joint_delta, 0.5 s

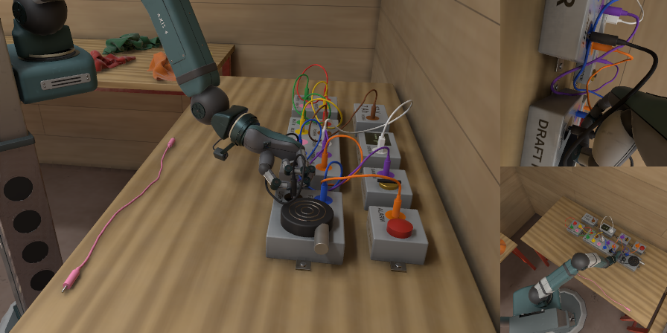R joints 71 55 98 -41 -66, 261 -668 64, -31 -79 -53, 91 -41 8, 0, tips 16 37 105, 18 58 108, 6 45 63. Torso joints 681. Base. Camera -237 -1177 481, 54 70 -46, 79 -61 0

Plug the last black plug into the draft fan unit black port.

R500500500501499511t502491501i499509500m500497510 B500500500
